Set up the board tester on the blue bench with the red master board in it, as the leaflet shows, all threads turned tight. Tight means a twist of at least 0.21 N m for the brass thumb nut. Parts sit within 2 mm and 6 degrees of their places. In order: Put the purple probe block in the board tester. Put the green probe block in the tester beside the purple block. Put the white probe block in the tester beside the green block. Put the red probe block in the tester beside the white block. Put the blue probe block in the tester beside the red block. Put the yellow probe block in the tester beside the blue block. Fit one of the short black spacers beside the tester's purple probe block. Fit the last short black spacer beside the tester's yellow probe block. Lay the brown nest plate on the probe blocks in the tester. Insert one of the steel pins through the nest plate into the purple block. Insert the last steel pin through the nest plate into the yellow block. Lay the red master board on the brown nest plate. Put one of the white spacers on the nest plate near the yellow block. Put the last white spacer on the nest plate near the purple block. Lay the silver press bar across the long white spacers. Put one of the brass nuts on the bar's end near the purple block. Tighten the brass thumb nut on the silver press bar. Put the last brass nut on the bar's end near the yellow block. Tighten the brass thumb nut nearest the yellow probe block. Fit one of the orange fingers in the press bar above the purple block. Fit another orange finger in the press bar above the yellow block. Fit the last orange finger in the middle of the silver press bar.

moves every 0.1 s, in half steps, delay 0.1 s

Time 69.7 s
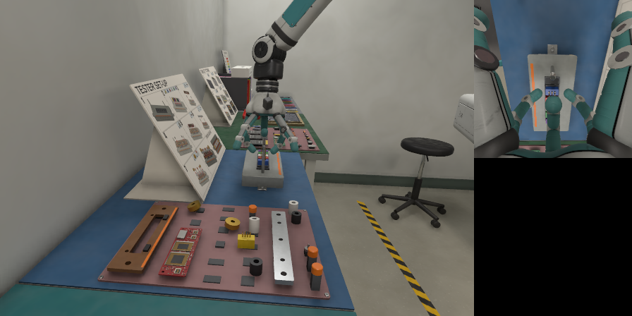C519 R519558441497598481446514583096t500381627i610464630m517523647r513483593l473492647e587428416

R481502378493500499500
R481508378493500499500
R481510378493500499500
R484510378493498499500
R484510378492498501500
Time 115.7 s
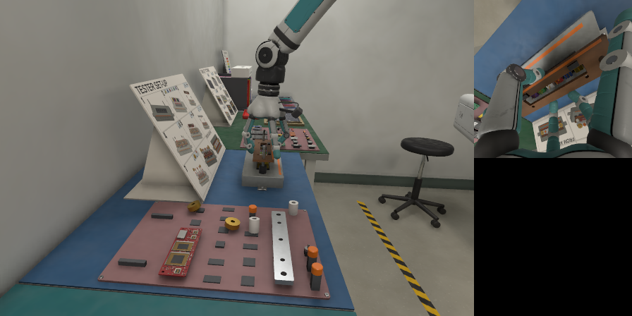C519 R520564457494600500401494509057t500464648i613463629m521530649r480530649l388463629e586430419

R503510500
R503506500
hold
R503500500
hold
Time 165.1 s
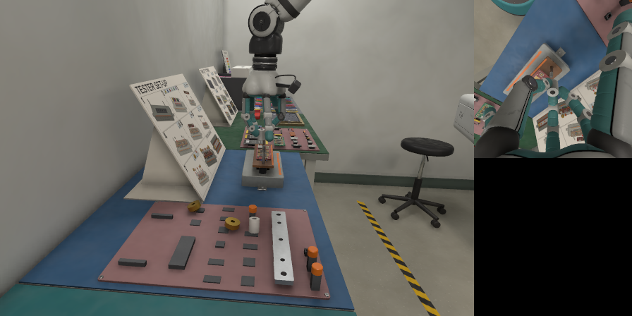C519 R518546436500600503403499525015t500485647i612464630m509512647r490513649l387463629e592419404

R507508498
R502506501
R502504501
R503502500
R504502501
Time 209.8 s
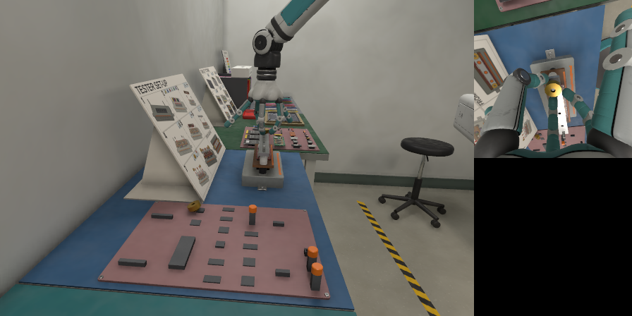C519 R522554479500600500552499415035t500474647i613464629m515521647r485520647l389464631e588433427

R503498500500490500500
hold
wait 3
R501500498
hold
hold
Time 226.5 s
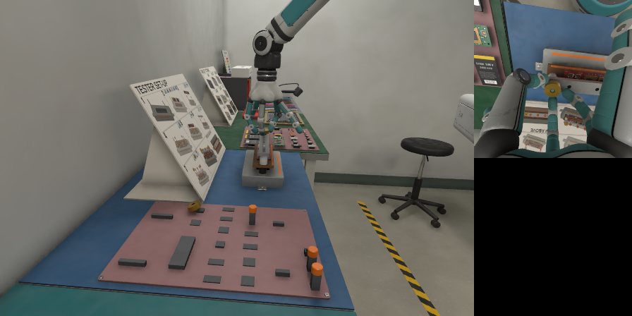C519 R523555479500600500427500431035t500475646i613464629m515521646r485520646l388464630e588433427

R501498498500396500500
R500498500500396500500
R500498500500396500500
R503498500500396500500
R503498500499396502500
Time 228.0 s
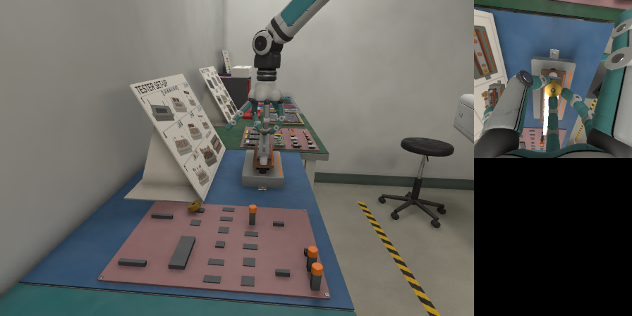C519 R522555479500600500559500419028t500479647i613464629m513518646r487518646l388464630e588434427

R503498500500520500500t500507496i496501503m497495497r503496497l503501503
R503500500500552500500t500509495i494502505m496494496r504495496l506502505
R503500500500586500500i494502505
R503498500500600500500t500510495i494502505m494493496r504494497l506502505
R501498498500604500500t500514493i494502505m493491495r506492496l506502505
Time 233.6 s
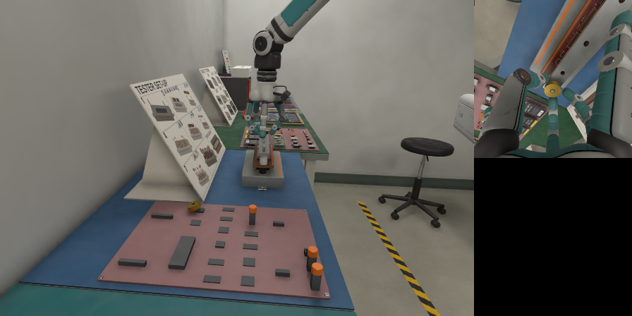C519 R522555479500600500406500534035t500475647i611464631m515521647r485521647l388463629e588433427

R503498500498396499500
R503498500500394500500i503499497
R500498500500394500500
R500498500500396500500
R501498498500396500500
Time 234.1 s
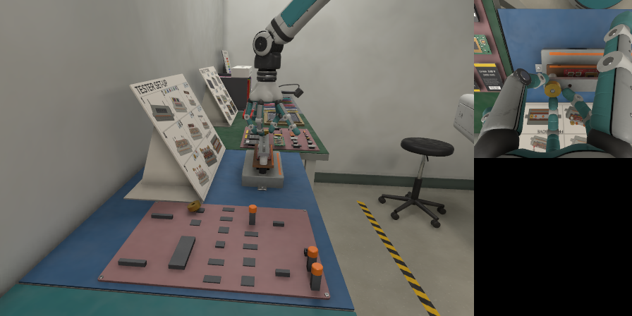C519 R522555479500600500420500440035t500475647i611464631m515521647r485521647l388463629e588434427

R503498500500394500500
R503496500500394500500
R503498500500394500500
R503498500500396500500
R501498498500426500500
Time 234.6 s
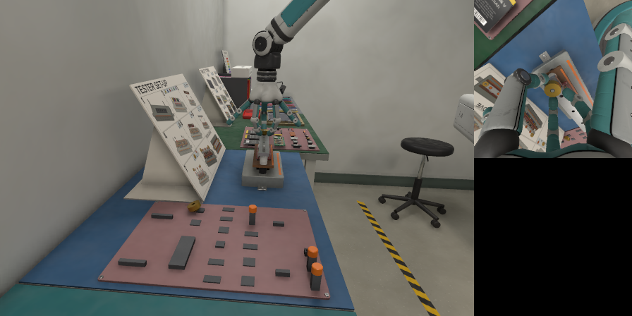C519 R523555479500600500507500400035t500475647i611464631m515521647r485521647l388463629e588434427

hold
R502498501499494502500
hold
hold
R501498498
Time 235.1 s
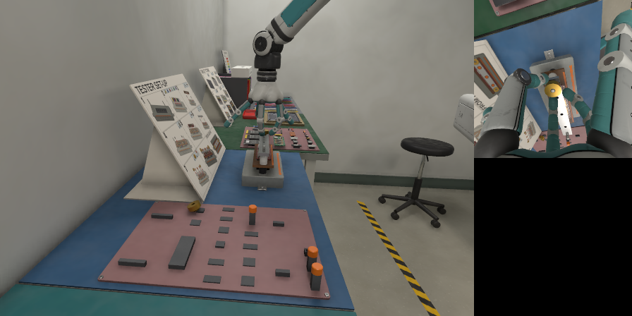C519 R522555479500600500530500404035t500475647i611464631m515521647r485521647l388463629e588434427

hold
hold
R503500500
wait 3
Rt500503500i502500498m498497500r501497500
R501498498500502500500t500506500m496495500r504494500
R501498498500504500500t500509500m494492500r505492500
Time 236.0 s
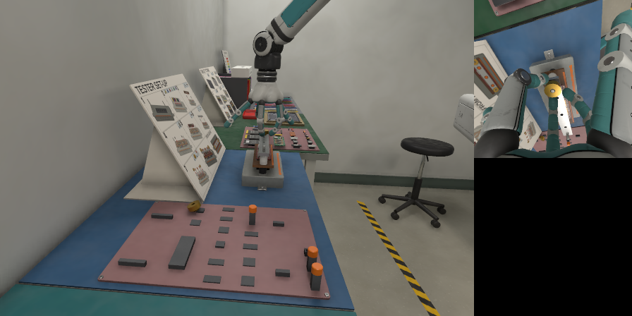C519 R523555479500600500529500404034t500475647i611464631m515520647r485521647l388463629e588434427

R503498500500506500500t500501500i502499498m496495500r504495500
R503498500500510500500m499499499
R503500500500520500500t500512494i501499499m494492494r505493495l502501502
R502500501500552500500t500522488i498500502m489486490r510486490l506502505
R502498501500586500500t500528483i495502504m486481486r513482486
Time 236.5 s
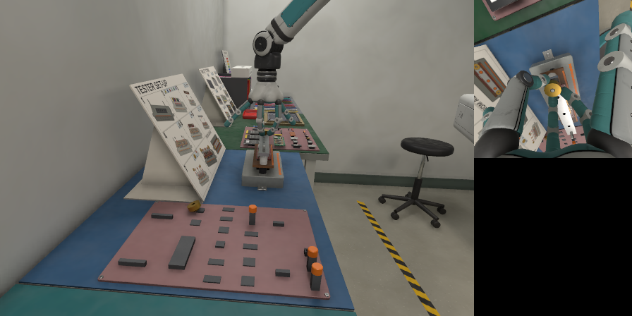C519 R523555479500600500520500402025t500478647i611464631m512516647r489515648l388463629e588434427

R503498500500602500500t500526484i493503506m487480486l506502505
R504498498501604498500i494502505l506502505
R504496498501604498500i494502505r512481487l506502505
R504498498500604500500i494502504l506502504
R504498498500606500500i497501502l506502504
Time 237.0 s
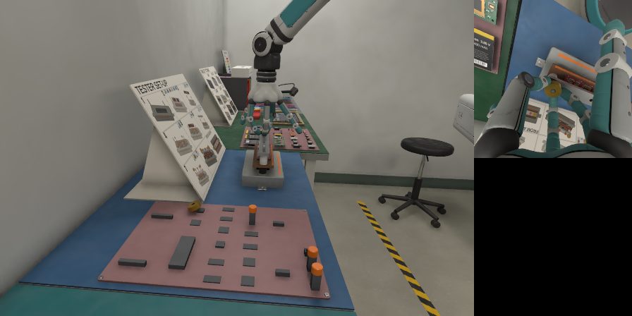C519 R522556479500600500436500423022t500480647i603467638m511516647r490515647l397466637e588434427

R503496497500606500500i498500501m488479486l506502504
R503496497500604500500i497501502l507502504
R503496497500604500500
R503496497500604500500
R503496497500604500500i498501501m489479486l504501502
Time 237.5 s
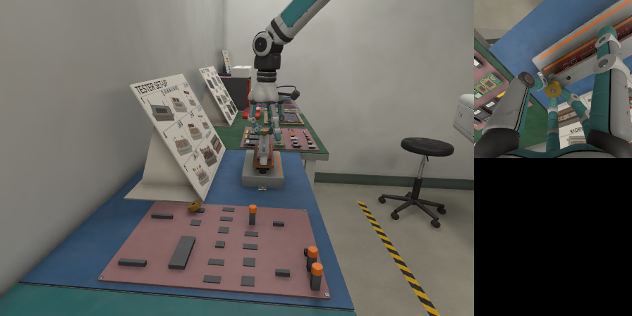C519 R522556479500600500401500511022t500481647i598468641m511516647r490515647l406469643e588434427

R503496497500596500500
R503496497500574500500
R503496497500558500500i498500501r511480486l502501501
R501496496500552500500
R501496496500544500500
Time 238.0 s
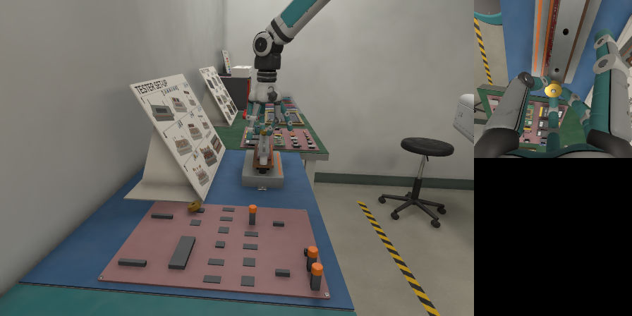C519 R523556479500600500437500578023t500481647i595469643m512516647r491516647l410470645e588434427

R500496497500530500500
R500496497500520500500
R500496497500518500500i499501501r509480487
R500496497499518502500
R500496497499516502500
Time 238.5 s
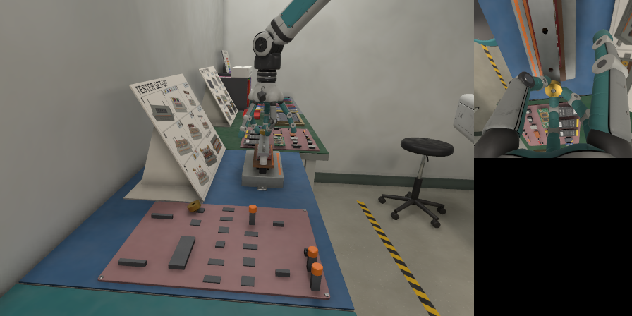C519 R523556479501600500463500593022t500481647i594470644m512516647r491516646l411471645e588434428

R501498498500498500500i501500499r509479487
hold
hold
Ri498500500
hold
Rt500520488i498500501m490483489r508484490
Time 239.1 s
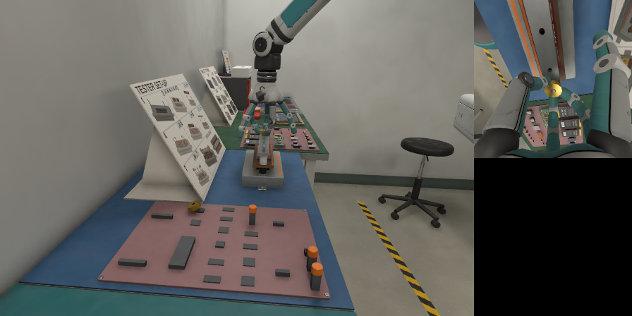C519 R523556479500600500464500593022t500480647i592470644m512516647r490515646l411471645e588434428

Rt500508497i501500500m496493497r503493497
Rt500499500i502500499m501500500r499500500
hold
Rt500500499m500500499r500500499
Rt500500499i501500500m500500499r500500499
Rt500498499m501502499r499501499
Rt500494500i505498497m504505500r495505500l493498496
Rt500493500i511496492m505505500r494506500l487496492
Rt500496500i513495491m503503500r496504500l484495490
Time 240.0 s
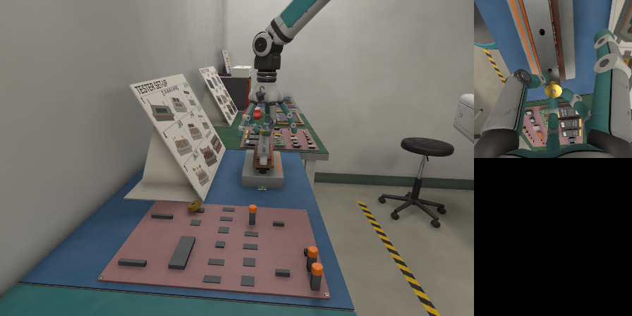C519 R523556479500600500464500593037t500473647i598468640m516522647r485521647l405469642e588434428

R503496500i511496492m501501500l487496491
R501478498t500501500i508497493l490497493
R498456493i505498495l492498494
R488438474500492500500i504499497l495498496
R476430451501484498500
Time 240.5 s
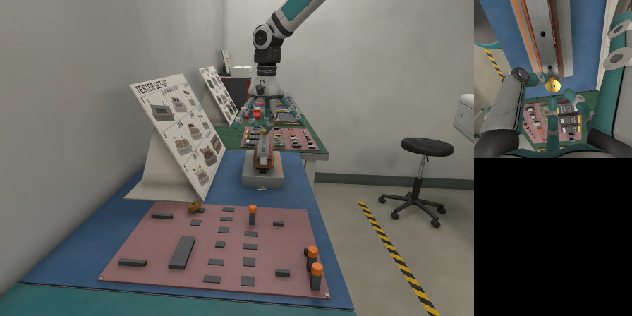C519 R522550478500600500463500593040t500473647i611464631m517523647r484522646l389464631e589432426

R461448419500470497500i501500499
R448474397498456496500l499500499
R443492388497450495500
R442498387498448496500
R443500385497448497500
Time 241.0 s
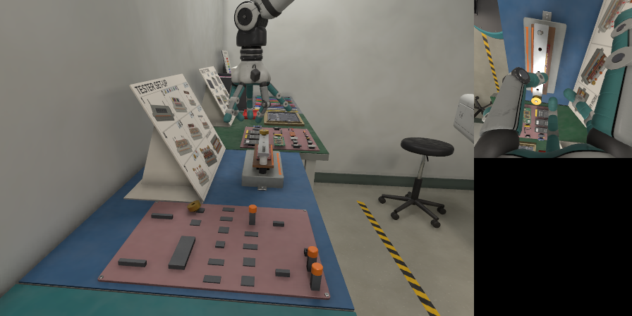C519 R509541454504600500433502574040t500473647i612464629m517523647r484522646l387464629e587427415

R443498385495448496500
R443498385495448496500
R443498385495448496500
R443498385494450498500
R442500387494450498500
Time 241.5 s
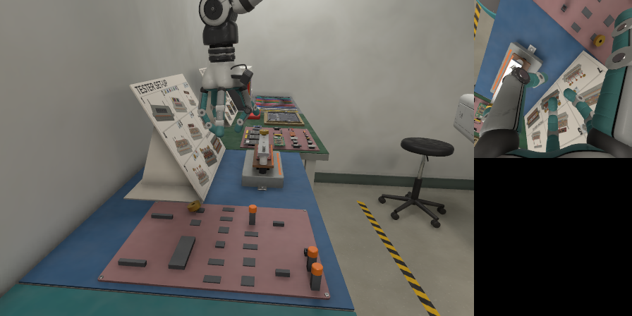C519 R492541419508600500405508529040t500473647i613464629m517523647r484522646l387463629e576432400

R444506391494450498500
R448516397494452498500
R461540419496466499500
R475560447497484500500
R488560474497494500500
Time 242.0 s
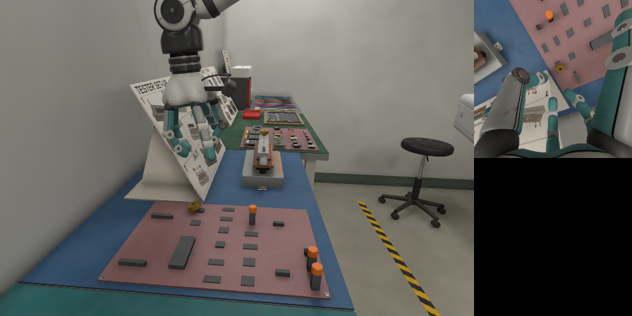C519 R480547396511599500401511495040t500473647i613464629m517523647r484522646l387463629e567442391

R498546490
R503524500
hold
hold
hold
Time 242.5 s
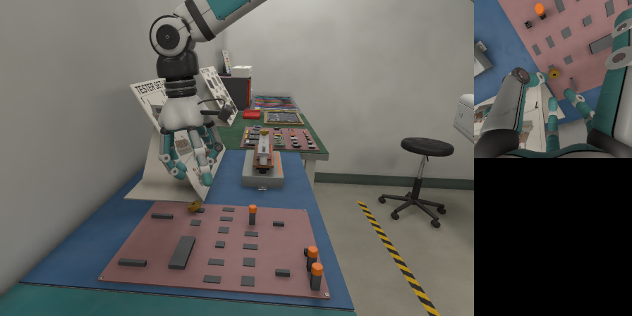C519 R479556393511599499401510493040t500473647i613464629m517523647r484522646l387463629e563448389

R502498501
hold
R502504501
R502518501502502501500
R503530503
R504538501
R504540501
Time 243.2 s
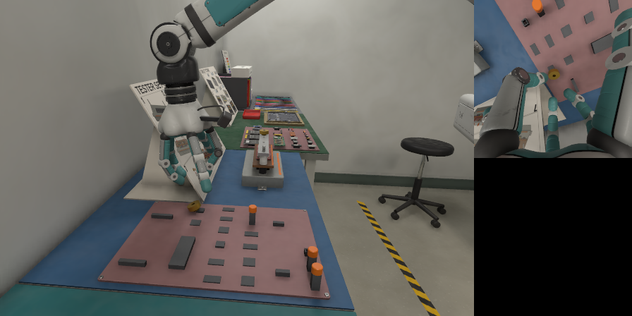C519 R478561393510599500401510494040t500473647i613464629m517523647r484522646l387463629e562451389

R502538501
R503538500
R503538500
R503536500
R502532501
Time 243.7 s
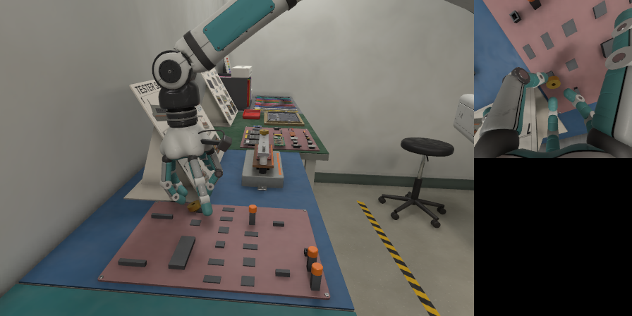C519 R479571393510599500401510494040t500473647i613464629m517523647r484522646l387463629e559455390

R502524501
hold
hold
R504498501
hold
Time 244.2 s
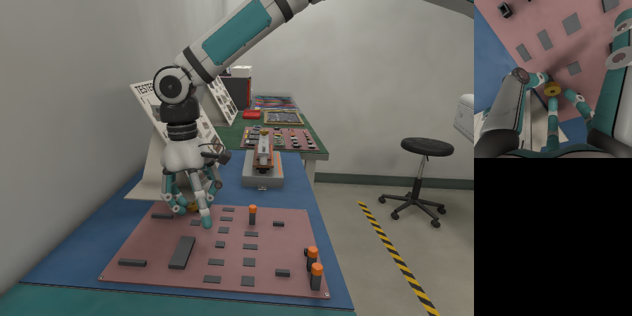C519 R478576393510599500401510494040t500473647i613464629m517523647r484522646l387463629e558459390

Rt500509500m496495501r504495501
hold
hold
Rt500504499m496495500r504494499
Rt500505499r504495500
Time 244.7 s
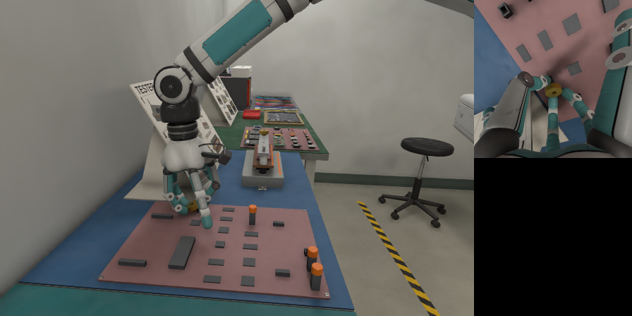C519 R478576393510600499401510494029t500480647i613464629m514519648r486519648l387463629e558459390

Rt500507498m496495500
Rt500508497m495494499r505494499
Rt500509496r505493498
Rt500510494r506493497
Rt500511493
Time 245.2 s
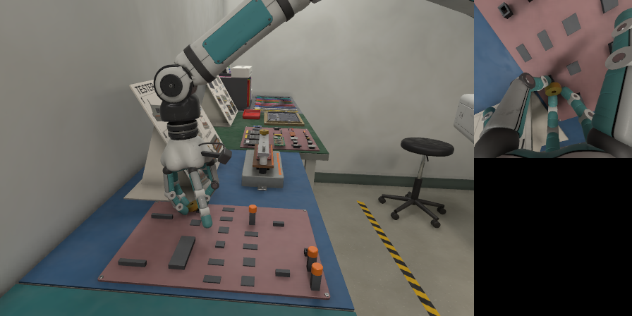C519 R478576393510600499401510494026t500481648i613464629m513517650r487517650l387463629e558458390

hold
hold
hold
R504482501
R504458501
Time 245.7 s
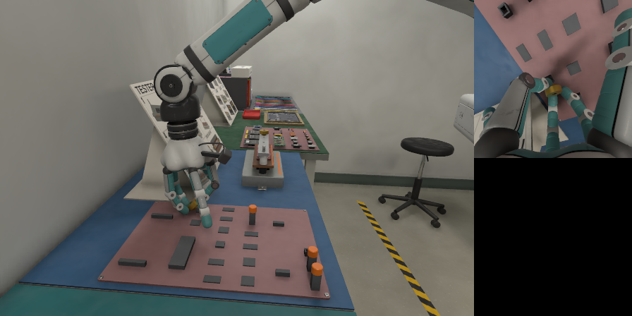C519 R478576393510600499401510494023t500484645i613464629m513517650r487517650l387463629e558458390

R502430501t500495503
R502416501t500493505m495494498
R502408501t500492505
R506408502m495497499r505496498
R514410512499500502500t500503499m495497499r504497499
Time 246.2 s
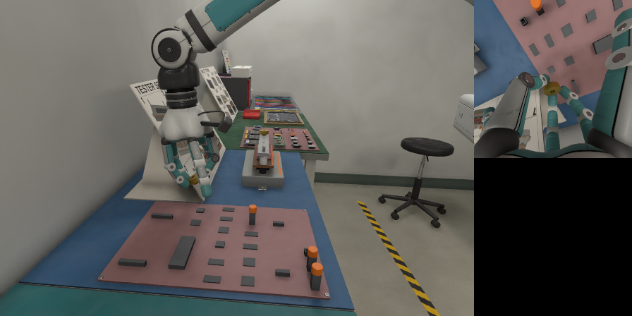C519 R478556393510600500401510494023t500475650i613464629m511514650r490513648l387463629e564446389

R527420526499498504500t500510494m496496498r503497499
R550450549500496513500
R567480566499494520500t500506497
R581494578500492524500t500508496m497495498r503495498
R587498586501492527500t500510495m496494498
